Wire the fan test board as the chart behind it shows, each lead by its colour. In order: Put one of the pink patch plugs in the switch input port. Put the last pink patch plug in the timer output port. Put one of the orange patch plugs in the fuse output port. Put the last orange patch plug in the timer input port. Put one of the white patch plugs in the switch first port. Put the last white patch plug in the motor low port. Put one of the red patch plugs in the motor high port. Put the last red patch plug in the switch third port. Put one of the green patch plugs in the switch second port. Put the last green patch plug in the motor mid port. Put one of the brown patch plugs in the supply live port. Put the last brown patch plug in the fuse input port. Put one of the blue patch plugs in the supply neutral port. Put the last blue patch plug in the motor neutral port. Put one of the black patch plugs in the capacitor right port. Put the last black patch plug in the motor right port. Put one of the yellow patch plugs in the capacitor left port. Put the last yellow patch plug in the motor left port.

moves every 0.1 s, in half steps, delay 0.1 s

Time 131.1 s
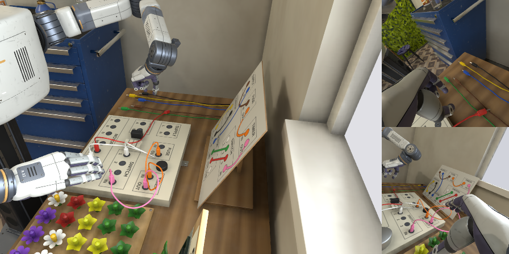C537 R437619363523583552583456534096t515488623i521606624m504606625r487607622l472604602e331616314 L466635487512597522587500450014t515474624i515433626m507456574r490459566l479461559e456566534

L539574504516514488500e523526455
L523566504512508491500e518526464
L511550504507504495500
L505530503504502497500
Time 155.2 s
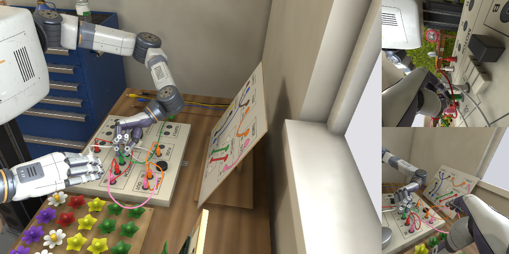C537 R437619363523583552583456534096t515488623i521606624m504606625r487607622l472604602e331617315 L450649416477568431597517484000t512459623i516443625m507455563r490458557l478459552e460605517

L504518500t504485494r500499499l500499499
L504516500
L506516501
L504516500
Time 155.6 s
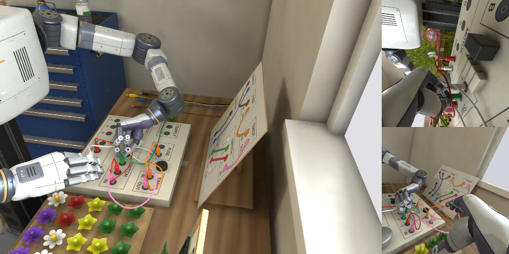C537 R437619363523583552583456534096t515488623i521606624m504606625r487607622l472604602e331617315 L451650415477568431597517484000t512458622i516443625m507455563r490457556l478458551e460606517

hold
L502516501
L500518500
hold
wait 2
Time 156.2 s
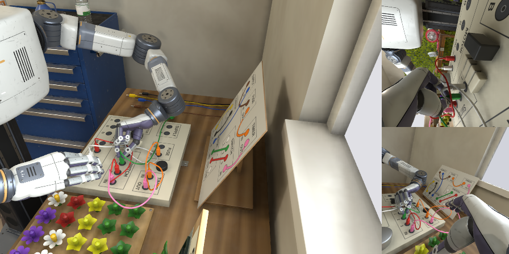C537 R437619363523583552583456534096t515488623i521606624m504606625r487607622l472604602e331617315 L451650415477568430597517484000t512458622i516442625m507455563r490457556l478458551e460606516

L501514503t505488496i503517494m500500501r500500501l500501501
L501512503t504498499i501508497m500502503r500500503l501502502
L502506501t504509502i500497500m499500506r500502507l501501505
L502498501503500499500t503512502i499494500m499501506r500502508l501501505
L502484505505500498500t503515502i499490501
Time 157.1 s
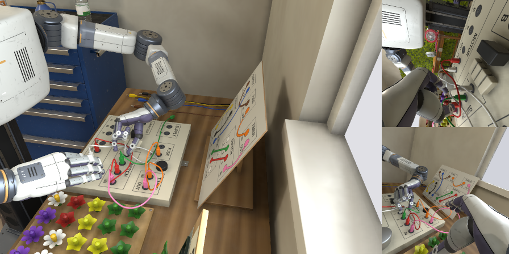C537 R437619363523583552583456534096t515488623i521606624m504606625r487607622l472604602e331617315 L451644417479574436598516486015t515474625i515432626m506456571r490460565l479460557e461601517

L510426531549502482500m500500502
L516434553548504479500m500500502l500501501e510412487
L521442576546506480500m500500502e501416503
L531458600538508482500e491438532
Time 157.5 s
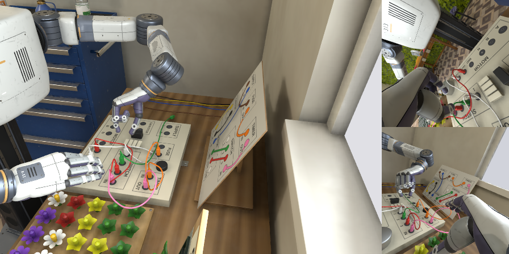C537 R437619363523583552583456534096t515488623i521606624m504606625r487607622l472604602e331617315 L454630425488592463599508488014t515473625i515433626m506457573r490460566l478460559e464584514

L535474614531510485500l501500500e485464551
L539490623527510488500e481474558
L538502624526508490500
L537520622526508494500
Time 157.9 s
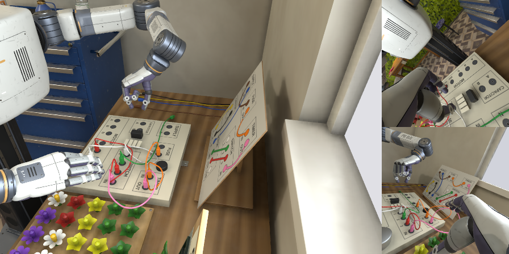C537 R437619363523583552583456534096t515488623i521606624m504606625r487607622l472604602e331617315 L461624448498599486599499483014t515473625i515433626m506457574r490460566l479461559e462574523

L537534615525508496500e482504545
L533554601524506498500
L527564584522504498500
L518566558519502499500
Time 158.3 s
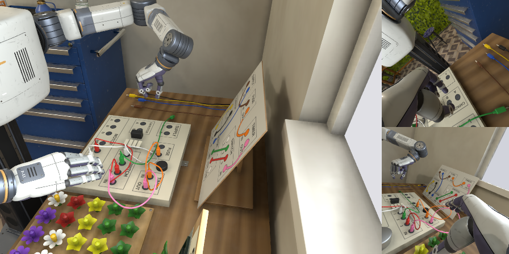C537 R437619363523583552583456534096t515488623i521606624m504606625r487607622l472604602e331617314 L469630472502600503598499478014t515473625i515433626m506457574r490460566l479461559e458575533

L511560538514502499500
L505544519508502498500
L502528508
L499512502503500499500
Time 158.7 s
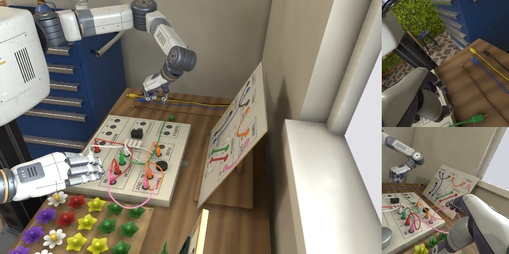C537 R437619363523583552583456534096t515488623i521606624m504606625r487607622l472604602e331617314 L472642481503599513597500477014t515473625i515433626m506457574r490460566l479461559e457579535

L500504500
hold
hold
hold
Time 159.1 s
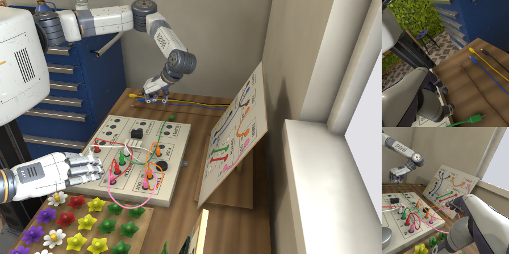C537 R437619363523583552583456534096t515488623i521606624m504606625r487607622l472604602e331617314 L472643482503599514597500477014t515473625i515433626m506457574r490460566l479461559e457580534

L513502501505502498500e508480482
L530504500514504496500e515472465
L547510501525508493500e524464438
L555520504530510492500e525476427
L545532505525508493500
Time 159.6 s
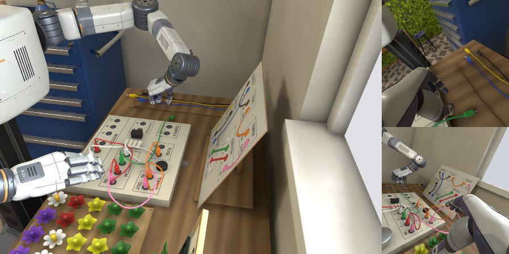C537 R437619363523583552583456534096t515488623i521606624m504606625r487607622l472604602e331616315 L477644482506597523597500474014t515473625i515433626m506457574r490460566l479461559e460575528

L528544504514504496500
L510552506
L504554505501502498500
L501544503
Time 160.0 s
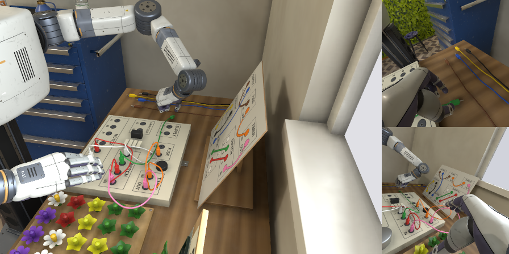C537 R437619363523583552583456534096t515488623i521606624m504606625r487607622l472604602e331617315 L484652483510594534596500471014t515473625i515433626m506457574r490460566l479461559e463578519

L500534500
L500522500
L499514502t500495500i501506500
L499508502
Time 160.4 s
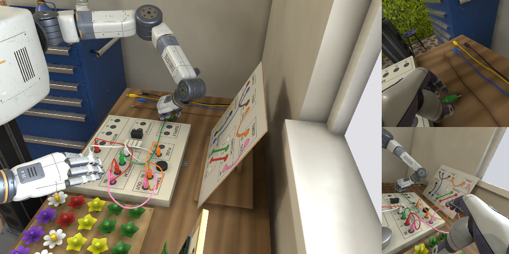C537 R437619363523583552583456534096t515488623i521606624m504606625r487607622l472604602e331617315 L484660484511593534595500470014t515473625i515433626m506457574r490460566l479461559e463582518

L500506500t500495500i500506500
Lt500495500i500506500
L500502500t500495500i501506500
Lt500495500i501507500
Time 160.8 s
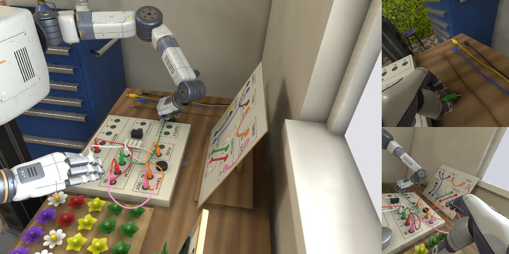C537 R437619363523583552583456534096t515488623i521606624m504606625r487607622l472604602e331617315 L484661484511594534595500470004t515467625i516440626m506457574r490460566l479461559e463583517

Lt500496499i501505499
Lt501489496i502512495m500500498r500500498l500500498
Lt502481493i503519492m500500497r500500497
Lt502479492i503520491m500500497r500500497l501500497
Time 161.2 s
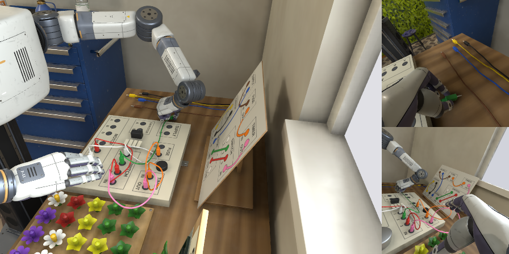C537 R437619363523583552583456534096t515488623i521606624m504606625r487607622l472604602e331617315 L484661484511594534595500470001t515466625i516443626m506457574r490460566l479461559e463583518

L500496500t504472487i505527486m500500497r500500497
L501490498497500501500t504470486i506528485m500500497r500500497l501500498e501490503
Re500498500 L499474497492500502500i506529485m500500497r500500497l500500498e496480511
L496454495484500505500m500500497r500500497l500500498e493472526
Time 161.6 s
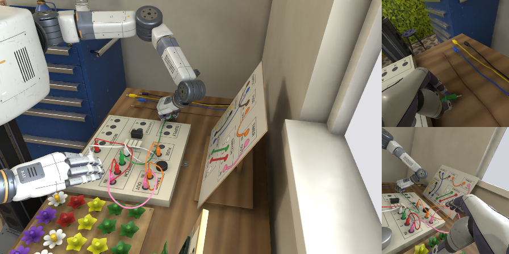C537 R437619363523583552583456534096t515488623i521606624m504606625r487607622l472604602e331617315 L484660484511594533595500470000t515464624i516444626m506456570r490460562l479461556e463582518

L486432488473500508500
L475412479460500510500m500500497r500499497l500499498
L459404468450500511500
L439406457445500513500m500500497l500499498e466474573
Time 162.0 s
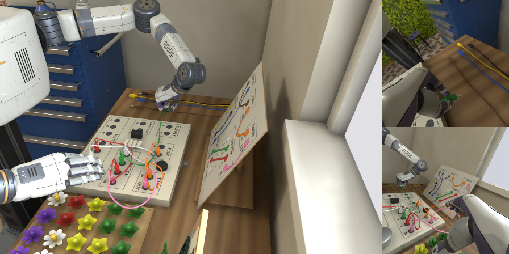C537 R437619363523583552583456534096t515488623i521606624m504606625r487607622l472604602e331617314 L481648481506599516595499470000t515464624i516444626m506456567r490460559l479460553e461576526

L425420446442500513500r499499498e467488567
L412436437442498513500e467496559
L403454432444496514500m500499498r500499499l500499499
L399466427446496515500
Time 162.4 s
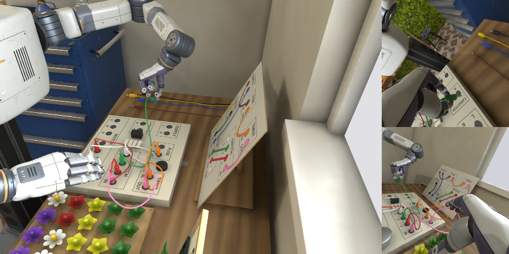C537 R437619363523583552583456534096t515488623i521606624m504606625r487607622l472604602e331617315 L466631469498597476596495472000t515464624i516444626m507456564r490459556l479459551e454573540

L394470422447494516500
L393472424451492518500r499499499e483520527
L400474428455490518500e487516520
L411482434458490518500
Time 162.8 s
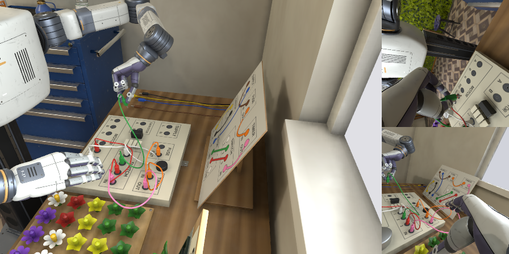C537 R437619363523583552583456534096t515488623i521606624m504606625r487607622l472604602e332617314 L445623453490582444597496477000t515464624i516444626m507455562r490458556l478458551e449577547

L429504447467492514500
L450536463478496511500
L472566477487498507500
L487590490e504538493
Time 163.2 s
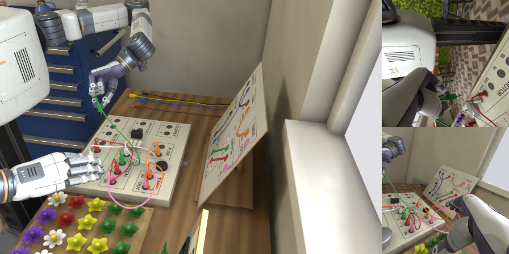C537 R437619363523583552583456534096t515488623i521606624m504606625r487607622l472604602e331617314 L430623441487566426599500483000t515464624i516444626m507455562r489457556l478458551e448582549

L497594498e503534495
L500586500e504530493
L500562500e503524495
L500538500e502512497
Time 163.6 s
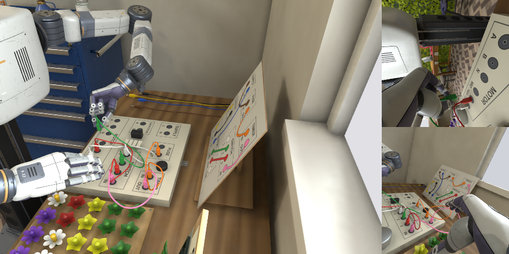C537 R437619363523583552583456534096t515488623i521606624m504606625r487607622l472604602e331617315 L428641440486564424599501483000t515464624i516444626m507455562r489457556l478458551e449590547

L500520500500500500500
L500508500t505471487
hold
Lt505471486
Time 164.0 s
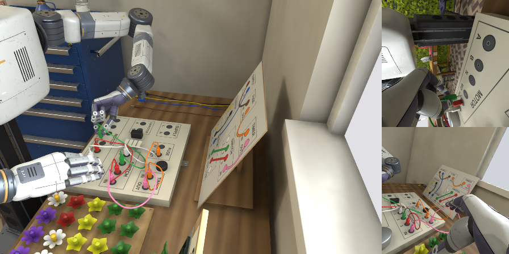C537 R437619363523583552583456534096t515488623i521606624m504606625r487607622l472604602e331617315 L428646440486564424599501483000t515464624i516444626m507455562r489457556l478458551e449592547

hold
L500500500
L501504498501500503500
L503510499502498505500
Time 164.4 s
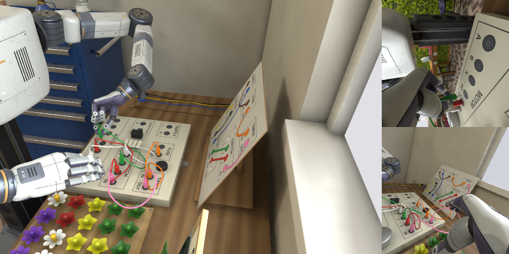C537 R437619363523583552583456534096t515488623i521606624m504606625r487607622l472604602e331617315 L428646440486564424599501483000t515464624i516444626m507455562r489457556l478458551e449592547

L503512499
L500512500
L500510500
L500510500
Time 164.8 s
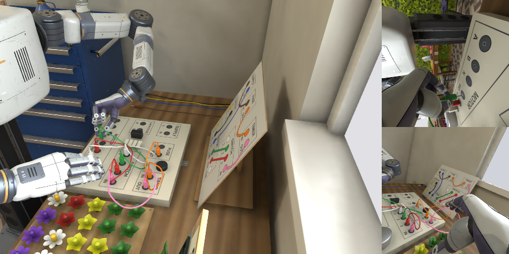C537 R437619363523583552583456534096t515488623i521606624m504606625r487607622l472604602e331617315 L428648440485564424599504484000t515464624i516444626m507455562r489457556l478458551e450593546

hold
L500504500
hold
hold
hold
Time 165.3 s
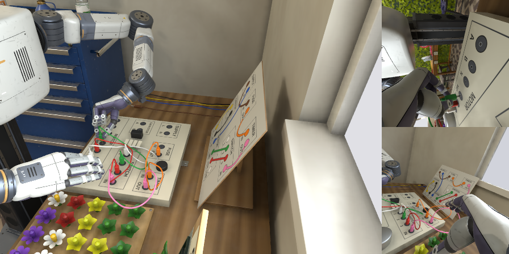C537 R437619363523583552583456534096t515488623i521606624m504606625r487607622l472604602e331617315 L428649440485564424599504484000t515464624i516444626m507455562r489457556l478458551e450594546

L502504501501500503500
L503508499500500504500
L503512499501500510500
L503512499504500514500
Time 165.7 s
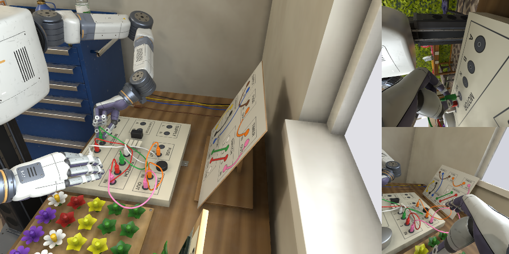C537 R437619363523583552583456534096t515488623i521606624m504606625r487607622l472604602e331617315 L429650440484563424599506484000t515464624i516444626m507455562r489457556l478458551e450594546

L503514499505500516500e500528491
L503512499502500517500
L502512501
Lt509472487
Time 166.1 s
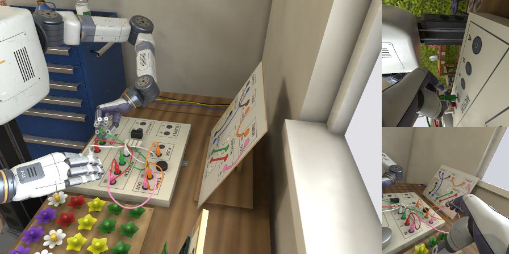C537 R437619363523583552583456534096t515488623i521606624m504606625r487607622l472604602e331617315 L429651440477563425597517484000t512463623i516443626m507455562r489457556l478458551e450598544

L501508498
L501508498502500501500
hold
L501506498t505486495i503516494
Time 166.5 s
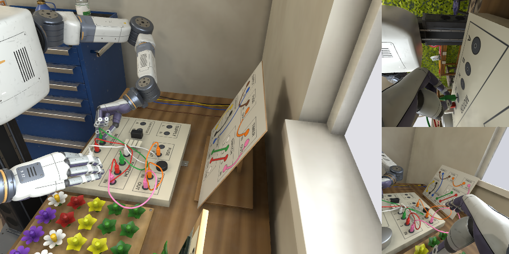C537 R437619363523583552583456534096t515488623i521606624m504606625r487607622l472604602e331617315 L429651440476562426597518484000t513463623i516443626m507455562r489457556l478458551e450599544

L500502500500500500500t499500500i500501500
L500496500501500498500t500502500i500498500e495508504
L499488497505500498500t500504500i499496500e497508501
L499482497508502498500t501504499i500496499
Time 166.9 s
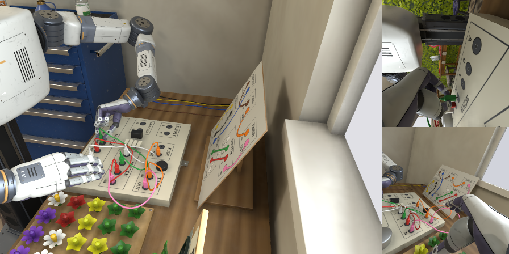C537 R437619363523583552583456534096t515488623i521606624m504606625r487607622l472604602e331617315 L429651440477563426597517484003t512466624i516441626m507455562r489457556l478458551e449599544

L497478496510502499500t500503500
L500482496507502499500t503498501i501506499m500501512r501502510l501503509
L499488497507500499500t504489498i502514496m500501510r501502508l501502507
Lt502497501i500503500m500500509r500501508l500501507
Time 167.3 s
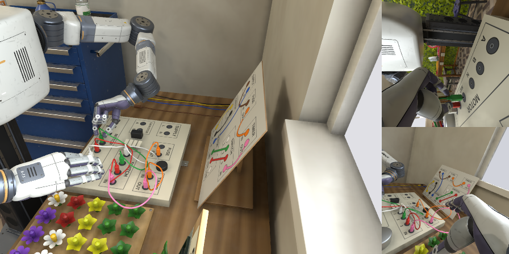C537 R437619363523583552583456534096t515488623i521606624m504606625r487607622l472604602e331617315 L429647439477567430597517484003t514467624i516441625m507457569r490459561l479461555e450598543

L500500500t501497499i500502499l500500502
L500502500t501490497i501508497m500500498r500500499l500500499
L500504500t502483493i503516493r500500497
L500504500t502484494m500500497l501499497
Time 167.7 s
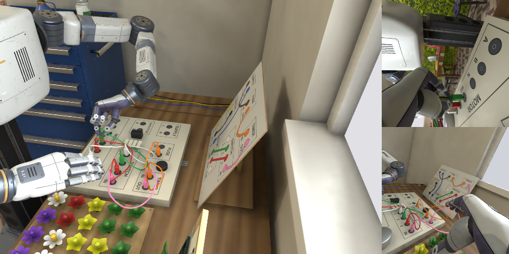C537 R437619363523583552583456534096t515488623i521606624m504606625r487607622l472604602e331617315 L429647439477569431597517485000t515462623i517446624m507456572r490460564l478461558e451598543

L503504499m500500497r500500497
L503506499m500500497r500500497l501499498
L503510499m500500497l500500498
L504512500i501515494m500500497r500500497l500500498
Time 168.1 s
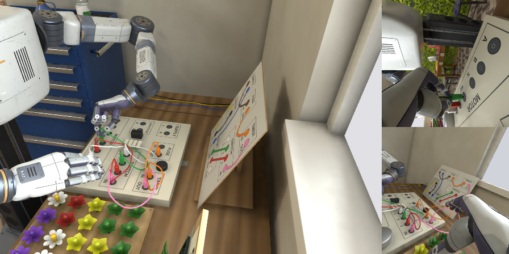C537 R437619363523583552583456534096t515488623i521606624m504606625r487607622l472604602e331617315 L429647439477568431597517485000t515461623i518446624m507456568r490459561l479460555e451598543

L504516500
L504516500m500500497r500499497l500499498
L504518500
L506518501
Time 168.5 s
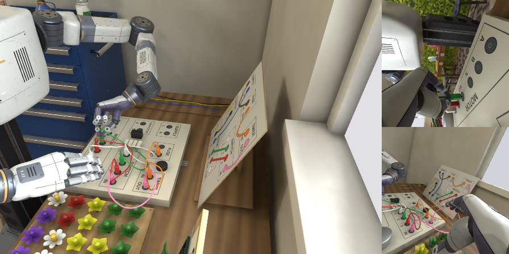C537 R437619363523583552583456534096t515488623i521606624m504606625r487607622l472604602e331617315 L429648439477568431597517484000t513460622i516445625m507456565r490459557l478459553e451599543

Li503517493m500499498r500499499l500499499
L505518498
hold
L504516497t504487495r499499499
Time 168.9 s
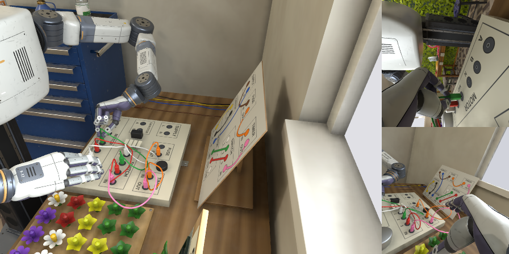C537 R437619363523583552583456534096t515488623i521606624m504606625r487607622l472604602e331617315 L429649439476568431597518484000t513459622i516444625m507455563r490458556l478458551e451599542

L503512499
L502512501
L502512501
hold
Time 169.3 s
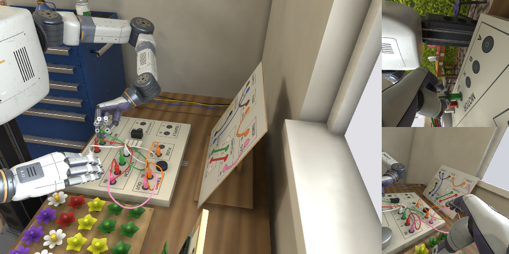C537 R437619363523583552583456534096t515488623i521606624m504606625r487607622l472604602e331617315 L429649439477568431597518484000t513459622i516444625m507455563r490457556l478458551e451599542

hold
Lt504489496i503516493m500500501r500500501
L502508501t503498499i501506497m500500502r500501504l500500501
L502504501t503508502i500496500m500501506r500502508l501501504
L502496501t503512503i499492501m499501510r500501506l501502505
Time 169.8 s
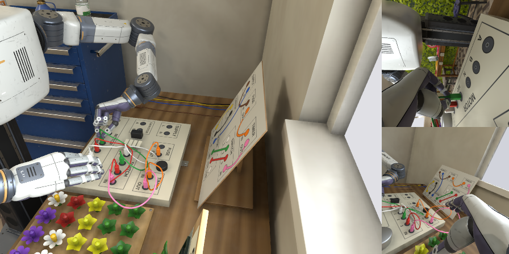C537 R437619363523583552583456534096t515488623i521606624m504606625r487607622l472604602e331617315 L429649439477568431597518485000t513460622i516443624m507455564r490458558l478458552e451599542

L503484504505500498500t503515502i499489501
L502468508508500498500t501509501r500500502
L503452511517500494500t500503500i500497500m500500502r500500502l500500502e508456502
L505440512528498491500r500500502
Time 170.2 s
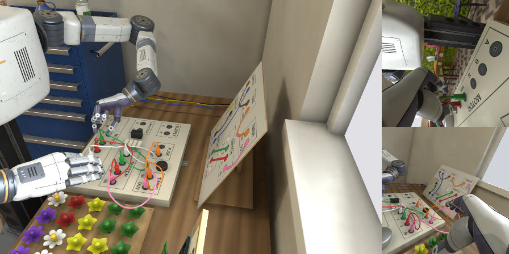C537 R437619363523583552583456534096t515488623i521606624m504606625r487607622l472604602e331617315 L430645440478571434597517486015t516474624i515433625m506456574r490459564l479460557e451597543

L511432513541494484500l500500502
L519436515548488479500r500501501
L535448520550474473500
L551464524546458466500l501501501e499428497
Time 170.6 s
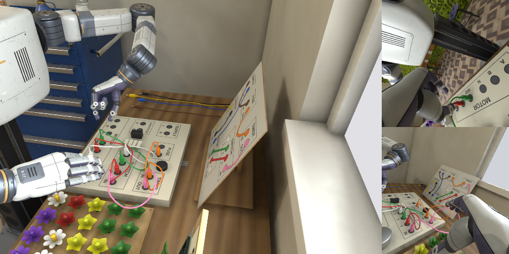C537 R437619363523583552583456534096t515488623i521606624m504606625r487607622l472604602e331617315 L433633444491590456600507495014t515474624i516433625m506456574r490460566l478460559e454585541

L568482529532442463500e481442526
L581494532519430462500e467456546
L584502534506422469500
L585502532499418474500
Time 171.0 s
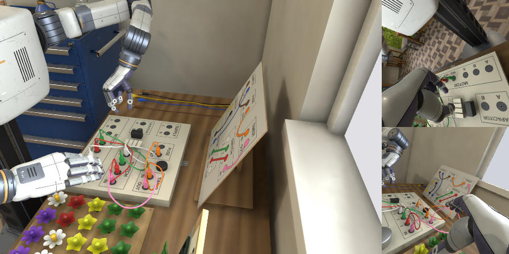C537 R437619363523583552583456534096t515488623i521606624m504606625r487607622l472604602e331617315 L449630451528594480591480536014t515474624i516433625m506456574r490460566l479461560e451573544

L582502530491416479500
L580502529485416485500
L577502530480416491500
L577500530475416495500e464508535
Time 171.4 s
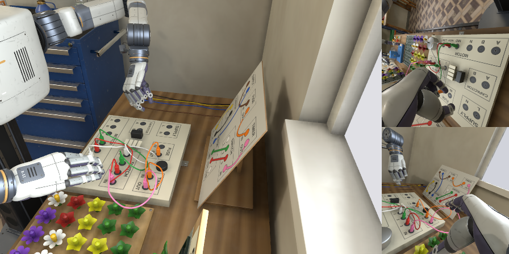C537 R437619363523583552583456534096t515488623i521606624m504606625r487607622l472604602e331617315 L467630458547588497552475582014t515474624i516433625m506456574r490460566l479461560e443573555

L576500529471416498500
L577500527468416500500
L572500527463420505500
L574500528462420506500
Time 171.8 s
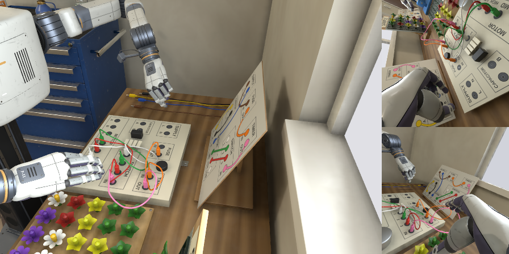C537 R437619363523583552583456534096t515488623i521606624m504606625r487607622l472604602e331617314 L482630463546589507497494600014t515474624i516433625m506456574r490460566l479461560e437576561

L573500529461420508500
L571500528458422509500
L571500528457422511500
L571500528456422512500e510512494
